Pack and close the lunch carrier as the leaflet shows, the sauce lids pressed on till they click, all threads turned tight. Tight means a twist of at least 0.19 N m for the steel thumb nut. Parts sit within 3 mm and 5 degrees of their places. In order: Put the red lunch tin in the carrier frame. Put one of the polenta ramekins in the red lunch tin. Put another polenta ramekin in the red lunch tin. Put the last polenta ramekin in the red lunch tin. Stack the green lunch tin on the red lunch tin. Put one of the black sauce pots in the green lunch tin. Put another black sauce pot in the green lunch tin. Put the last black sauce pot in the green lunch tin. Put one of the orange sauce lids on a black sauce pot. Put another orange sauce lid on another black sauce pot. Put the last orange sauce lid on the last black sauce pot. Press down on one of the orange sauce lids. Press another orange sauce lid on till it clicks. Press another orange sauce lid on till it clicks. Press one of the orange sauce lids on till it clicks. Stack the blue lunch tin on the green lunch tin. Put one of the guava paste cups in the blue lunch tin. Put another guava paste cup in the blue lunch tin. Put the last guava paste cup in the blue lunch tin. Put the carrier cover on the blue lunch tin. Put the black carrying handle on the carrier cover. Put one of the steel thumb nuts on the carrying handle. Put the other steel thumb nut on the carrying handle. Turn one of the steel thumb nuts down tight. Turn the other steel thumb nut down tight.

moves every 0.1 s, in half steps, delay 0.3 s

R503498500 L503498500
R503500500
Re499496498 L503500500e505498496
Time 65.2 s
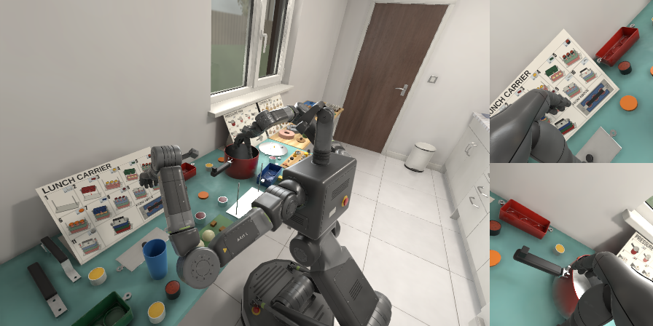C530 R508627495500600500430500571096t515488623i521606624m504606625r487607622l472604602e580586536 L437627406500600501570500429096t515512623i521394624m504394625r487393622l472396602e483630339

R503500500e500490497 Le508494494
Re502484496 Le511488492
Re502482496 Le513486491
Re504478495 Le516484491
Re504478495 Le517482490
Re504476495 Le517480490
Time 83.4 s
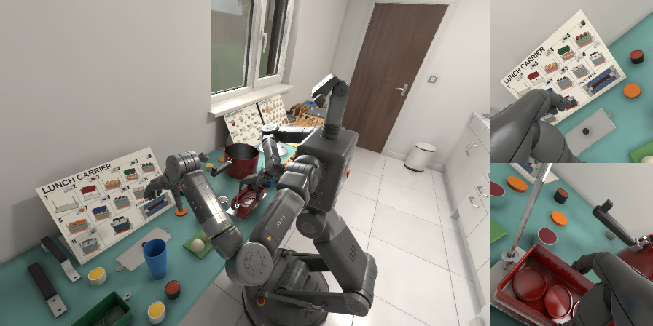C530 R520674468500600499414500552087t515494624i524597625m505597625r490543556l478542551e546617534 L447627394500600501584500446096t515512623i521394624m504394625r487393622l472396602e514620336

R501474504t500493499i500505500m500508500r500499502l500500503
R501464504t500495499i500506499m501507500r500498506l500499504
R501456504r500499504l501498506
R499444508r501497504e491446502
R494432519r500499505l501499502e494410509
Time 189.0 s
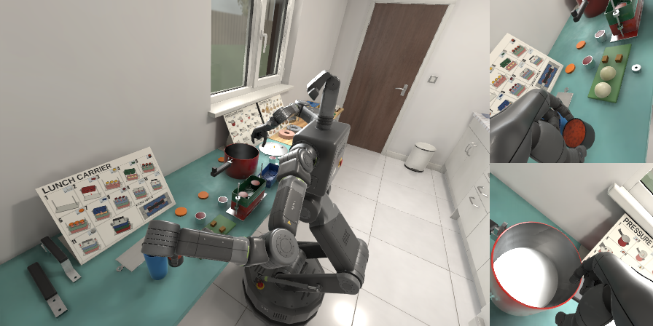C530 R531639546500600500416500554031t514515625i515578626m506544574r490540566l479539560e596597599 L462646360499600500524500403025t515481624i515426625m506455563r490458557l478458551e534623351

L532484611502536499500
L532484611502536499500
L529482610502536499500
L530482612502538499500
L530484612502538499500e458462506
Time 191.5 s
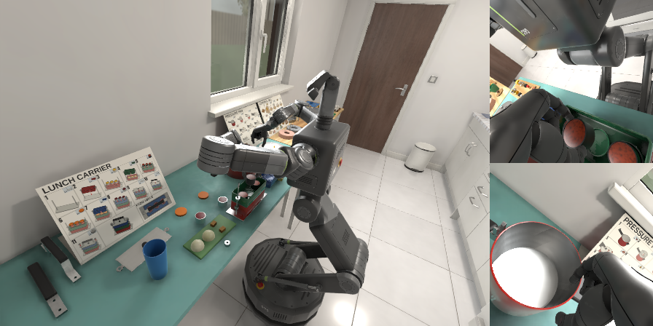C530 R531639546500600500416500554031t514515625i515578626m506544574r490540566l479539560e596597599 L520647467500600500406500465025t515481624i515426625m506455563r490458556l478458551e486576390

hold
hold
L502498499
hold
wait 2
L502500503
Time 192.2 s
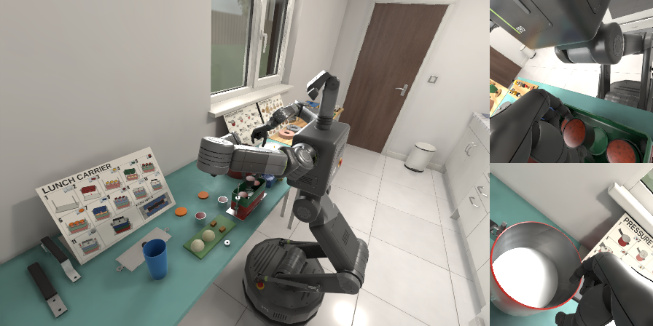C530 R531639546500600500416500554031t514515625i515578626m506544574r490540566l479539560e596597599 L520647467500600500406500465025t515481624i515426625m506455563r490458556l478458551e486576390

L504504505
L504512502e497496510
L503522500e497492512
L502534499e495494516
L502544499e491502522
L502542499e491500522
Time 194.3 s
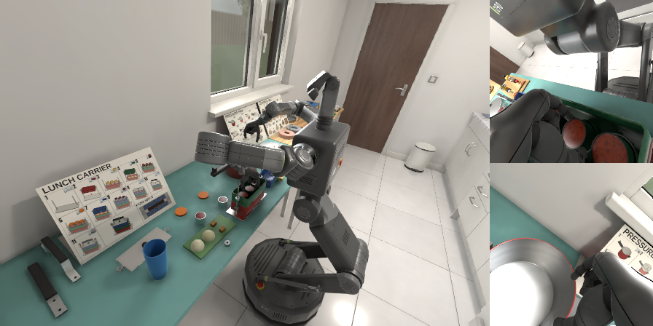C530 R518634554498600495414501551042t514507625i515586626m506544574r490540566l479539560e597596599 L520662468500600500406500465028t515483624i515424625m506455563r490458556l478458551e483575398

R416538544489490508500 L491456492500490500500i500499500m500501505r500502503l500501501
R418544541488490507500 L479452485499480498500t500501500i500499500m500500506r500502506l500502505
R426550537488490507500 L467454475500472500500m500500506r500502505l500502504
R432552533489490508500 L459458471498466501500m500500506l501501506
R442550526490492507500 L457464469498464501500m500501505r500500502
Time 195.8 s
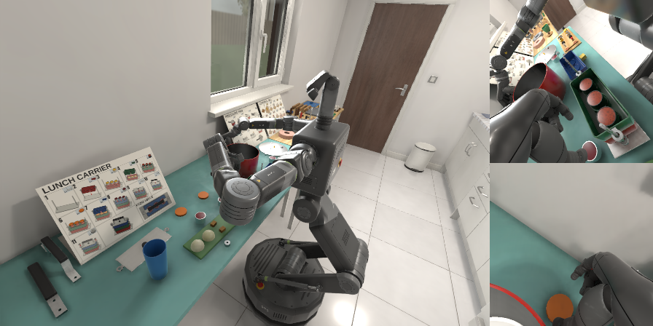C530 R477670571490593465404501529043t515507625i515586626m506544574r490540566l479539560e583620591 L497638452500600500451500413031t515485624i515421625m506456574r490460566l478461560e506593361

L465522476498464501500
R503498500 L473536480498466501500
L478546484498464501500
L486552491498466501500
L494554495500470503500e534536492
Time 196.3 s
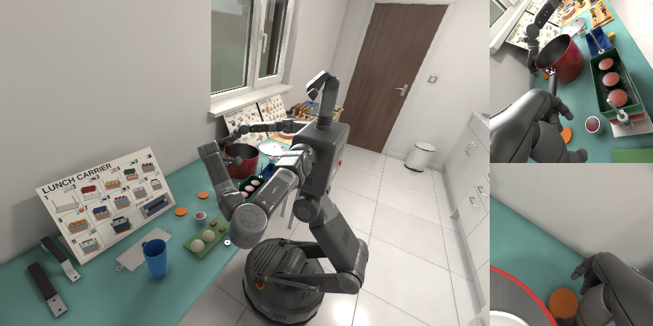C530 R477675570490593464404500528043t515507625i515586626m506544574r490540566l479539560e584624590 L486641445501600500483500401031t515485624i515421625m506456574r490460566l478461560e513610357

L499548498501478502500
L500538500500482500500
L501520502
hold
L503498500
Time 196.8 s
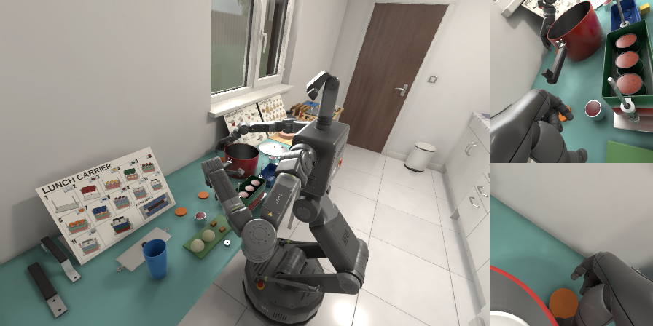C530 R477675570490593464404500528043t515507625i515586626m506544574r490540566l479539560e584624590 L483655443501600500510500400031t515485624i515421625m506456574r490460566l478461560e522622355

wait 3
R503498500
hold
R502498499
R502498499
hold
hold
R501512502
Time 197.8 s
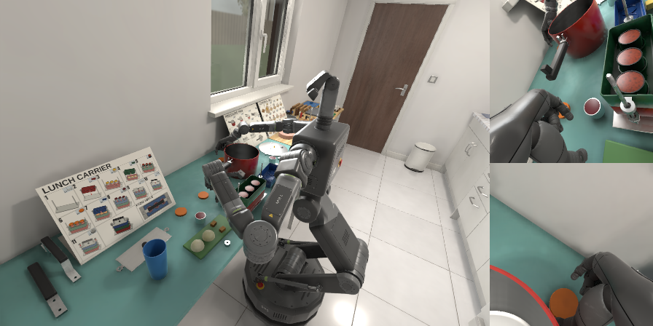C530 R477675570490593464404500528043t515507625i515586626m506544574r490540566l479539560e584624590 L483656443501600500512500401031t515485624i515421625m506456574r490460566l478461560e523623355

R501526502
R500534500
R500530503
R501524502
R503518500
hold
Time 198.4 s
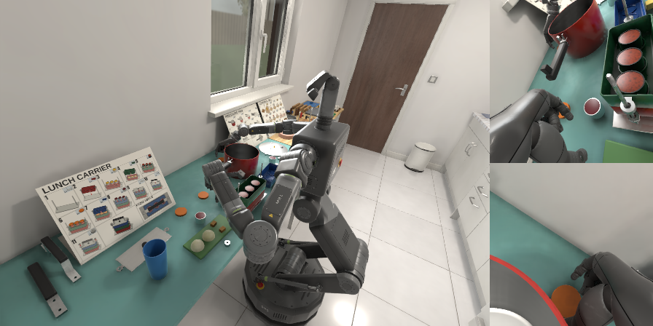C530 R477681570490593464404500528043t515507625i515586626m506544574r490540566l479539560e583626589 L483656443501600500512500401031t515485624i515421625m506456574r490460566l478461560e523623355

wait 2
Rt499502500i500498500
Rt499504500i500496500
hold
Ri500496500
Rt499504500i500495500
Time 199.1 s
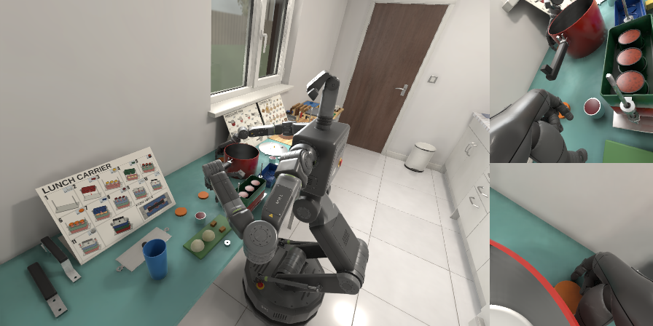C530 R477684570490593464404500528043t516507625i515586626m506544574r490540566l479539560e583627588 L483656443501600500512500401031t515485624i515421625m506456574r490460566l478461560e523623355

hold
Rt499504500i500495500
Ri500495500
Rt499504500i500495500
Ri500498500
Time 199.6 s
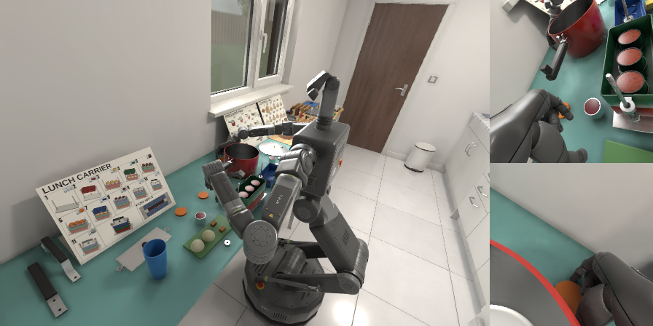C530 R477684570490593464404500528037t516510625i515580626m506544574r490540566l479539560e583627588 L483656443501600500512500401031t515485624i515421625m506456574r490460566l478461560e523623355

Rt500504500i501496500
Rt500508500i501492499m500500498r500501498l500501498
R501500502t500512499i501488498m500500497r500500497l501500497
R503488500
R503472500t500514498i501489498m500500497r500500497l501500497
R501454502m500500497r500500497
R501442502498498501500i501488498m500500497l500500498
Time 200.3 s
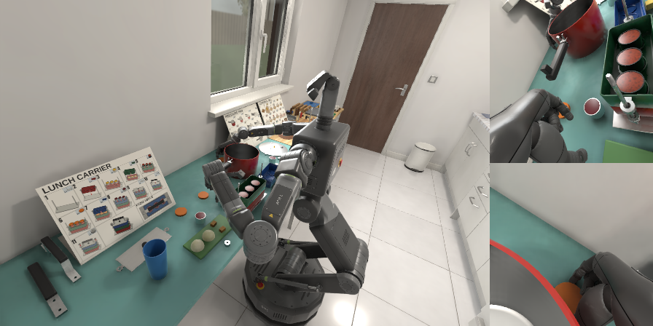C530 R477684570490593464404500528033t516511625i515575625m506544572r490540564l479539558e583627588 L483656443501600500512500401031t515485624i515421625m506456574r490460566l478461560e523623355

R501434502500496500500m500500497r500500497l500500498
R501430502500494500500
R501426502m500500497r500501497l500501498
R501424502500496500500
R503422500500494500500m500500497r500501498l500501498
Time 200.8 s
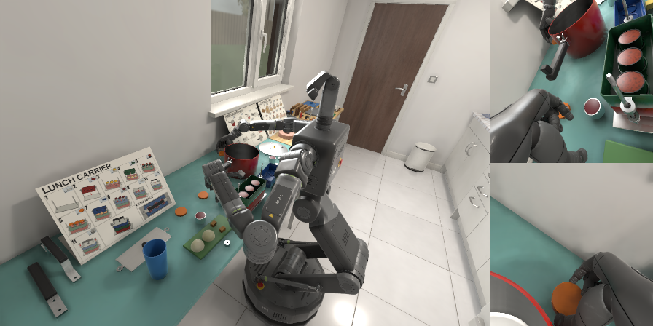C530 R477668570490593464403500525033t515512624i515576625m507544567r490540560l479539554e583621591 L483656443501600500512500401031t515485624i515421625m506456574r490460566l478461560e523623355

R503418498500492500500
R509416478499492498500
R514420455499492498500m500501499r500501499l500501499e499458506
R524446428500490500500
R531476407500490500500
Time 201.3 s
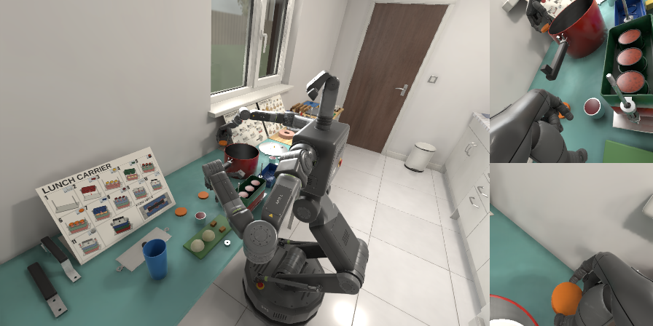C530 R477650570492593463402500521033t515512624i514576625m507544564r490540557l478541552e583614593 L483656443501600500512500401031t515485624i515421625m506456574r490460566l478461560e523623355

R535498392498490501500r499502499
R533504393498490501500
R533506396499488498500
R531504400499488498500
R529502411500490500500
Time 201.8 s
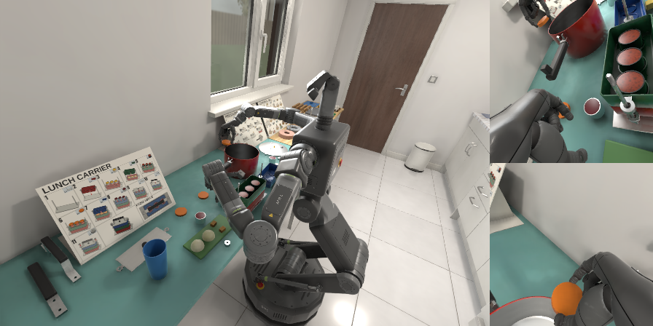C530 R484641547495593463401500513033t515512624i514576625m507545563r490542556l478542551e583608594 L483656443501600500512500401031t515485624i515421625m506456574r490460566l478461560e523623355

R527504418500492500500
R526502424498492501500
R524502428498492501500
R522502429500492500500
R522502429499492498500
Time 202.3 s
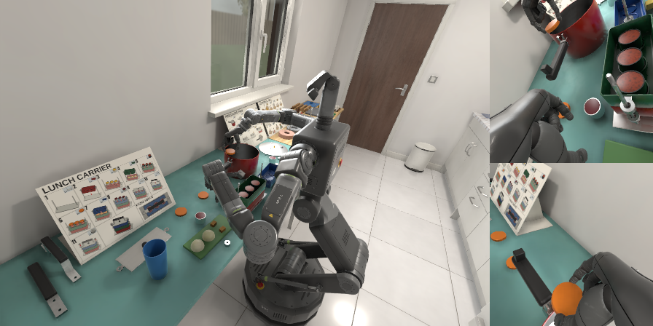C530 R492643522499593463400500504033t515512624i514576625m507545563r490543556l478542551e578609591 L483656443501600500512500401031t515485624i515421625m506456574r490460566l478461560e523623355

R523502431499492498500
R522504432500492500500
R526504421500492500500
R530502409498492501500
R532502399498492501500
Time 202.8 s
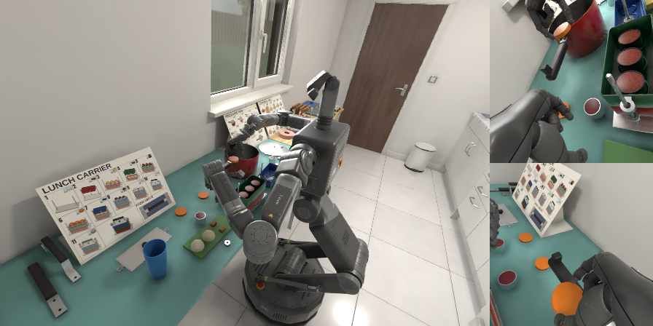C530 R497644503502593462400501497033t515512624i514576625m507545563r490543556l478542551e570611586 L483656443501600500512500401031t515485624i515421625m506456574r490460566l478461560e523623355

R533504396500490500500
R533506393500490500500
R533506396500492500500
R532510402500494500500
R527516418500494500500 L501498502
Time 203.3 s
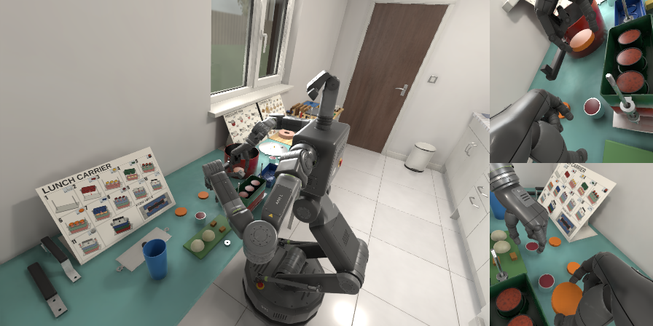C530 R505645478505593462401500488033t515512624i514576625m507545563r490543556l478542551e558612574 L483656443501600500512500401031t515485624i515421625m506456574r490460566l478461560e523623355

R518522444
R510524470498498501500
R507516490
R503506500
R501500502
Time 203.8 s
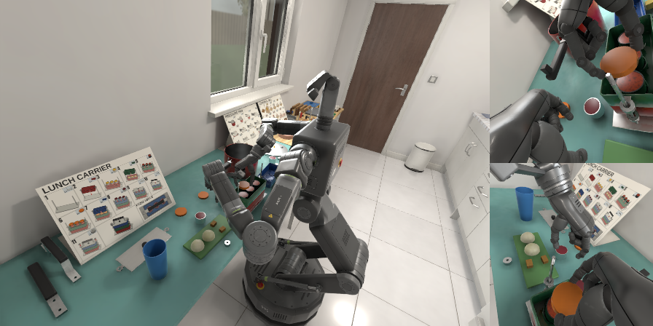C530 R512649456507593463401500483033t515512624i514576625m507545563r490543556l478542551e546615558 L483656443501600500512500401031t515485624i515421625m506456574r490460566l478461560e523623355

hold
hold
R500498500
R502498499
R502506499
R502516499
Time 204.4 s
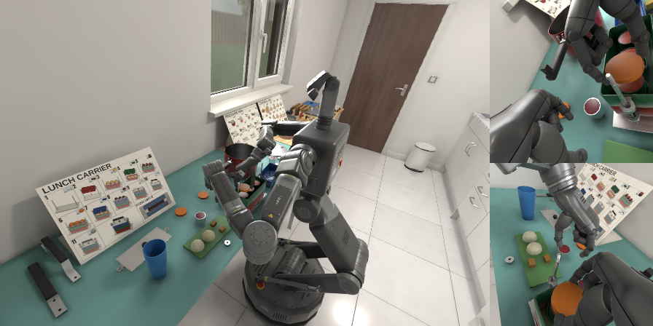C530 R512651455506592462401500483033t515512624i514576625m507545563r490543556l478542551e546617556 L483656443501600500512500401031t515485624i515421625m506456574r490460566l478461560e523623355

R501526502
R501532502
R501528502
R501522502
R501514502
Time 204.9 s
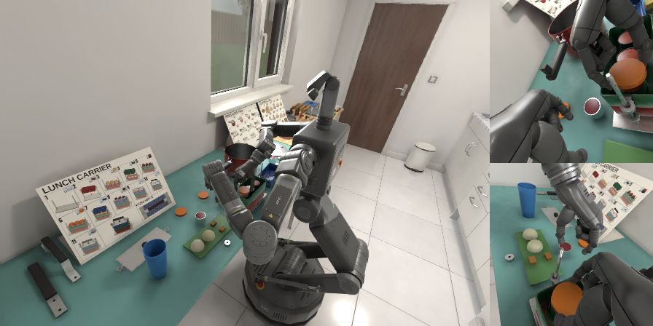C530 R512656455506592462401500483033t515512624i514576625m507545563r490543556l478542551e547620556 L483656443501600500512500401031t515485624i515421625m506456574r490460566l478461560e523623355

R501510502
hold
R501500502
hold
hold
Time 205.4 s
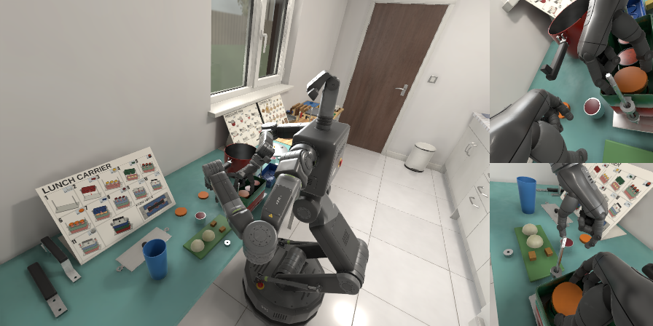C530 R512661455506592462401500483033t515512624i514576625m507545563r490543556l478542551e547622556 L483656443501600500512500401031t515485624i515421625m506456574r490460566l478461560e523623355

R501494502
R501490502
R503484500
R503482500
R501480502
R500478503
hold
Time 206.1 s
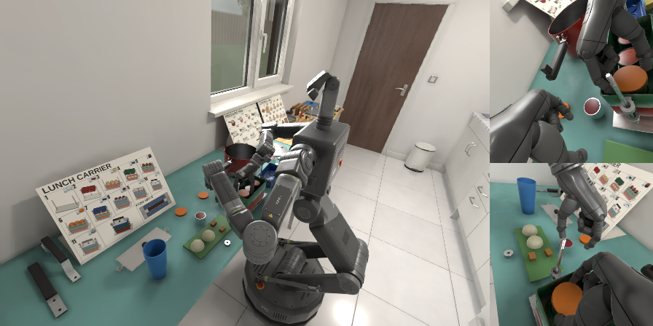C530 R512658455506592462401500483033t515512624i514576625m507545563r490543556l478542551e547621556 L483656443501600500512500401031t515485624i515421625m506456574r490460566l478461560e523623355

R501494502
hold
hold
R501510502
R498520501
hold
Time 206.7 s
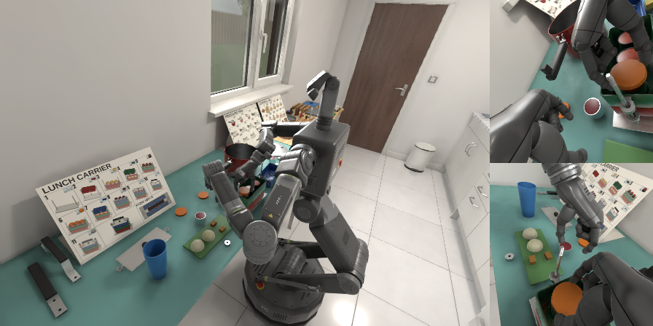C530 R512655455506592462401500483033t515512624i514576625m507545563r490543556l478542551e546619556 L483656443501600500512500401031t515485624i515421625m506456574r490460566l478461560e523623355

R500504503
R501504502
R501512502
R501514502t499512499i502487498
R501512502
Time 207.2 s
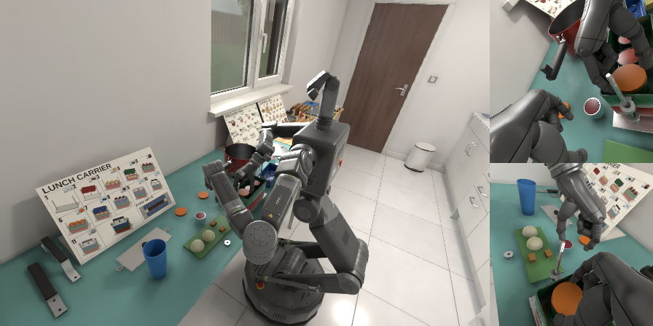C530 R512658455506592462401500483033t515512624i514576625m507545563r490543556l478542551e547621556 L483656443501600500512500401031t515485624i515421625m506456574r490460566l478461560e523623355

hold
hold
R501500502
hold
Rt501509500i501491499 L498500501500498500500t500503500i500497500
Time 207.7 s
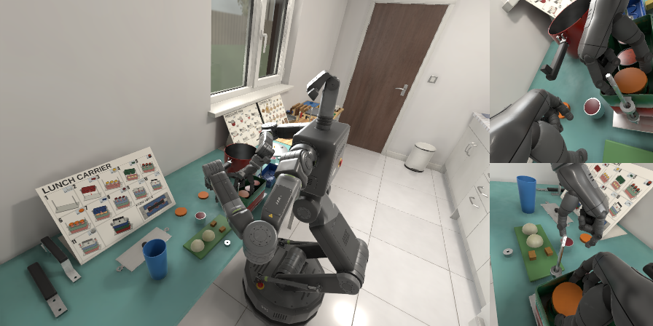C530 R512661455506592462401500483033t514512624i515576625m507545563r490543556l478542551e547622556 L483656443501600500512500401031t515485624i515421625m506456574r490460566l478461560e523623355

Rt500503500i500497500 L485504496500492500500t500508500i500492500
Rt500499500i500501500 L467508489500484497500
Rt500499500i500501500 L454510484501474492500
R501496502t500498500i500502500 L447514482503466490500
R501486502t500498500i500502500 L447514482504464489500
R501474502t500497500i500502500 L450514482504464489500
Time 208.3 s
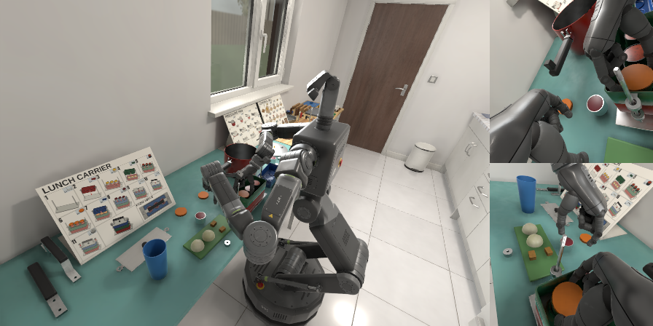C530 R512661455506592462401500483035t515511624i515577625m507545563r490543556l478542551e547622556 L478658441502600500520500402041t515492624i515414625m506456574r490460566l478461560e523623355

R501462502t500499500i500503500m500500502r500499501l500499501 L451516481506464491500
R499458508500502500500t500502500i500503500m500499505r500499502 L453516483504464492500
R487462527503506500500m500498507r500498506l501498505 L455518483504466492500
R478472548504508502500m500499508r500499504l501499504 L458522484505470494500
R469480570506512501500r500498504 L466524488505476496500
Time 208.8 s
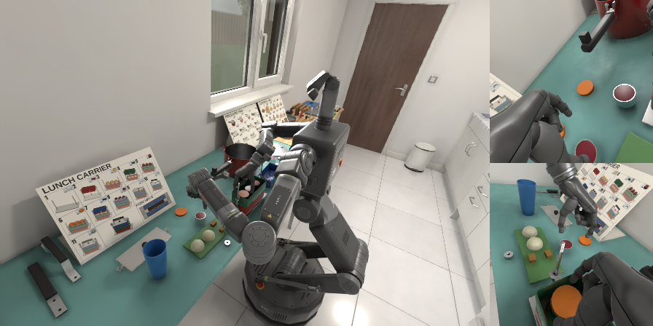C530 R512657455506592462401500483039t514508624i515580625m507545563r490543556l478541551e547620556 L466662436511599506548500412043t515493624i515414625m506456574r490460566l478461560e523624355

R464488583507516500500m500500504r500498503l501499503 L477524492503482498500
R468490595510520500500r500499503 L488514497502490499500
R480490601513522501500l501499503e530484545
R498486606514524499500r500500502l500500502 L501498502
R516484605514526499500r500500502
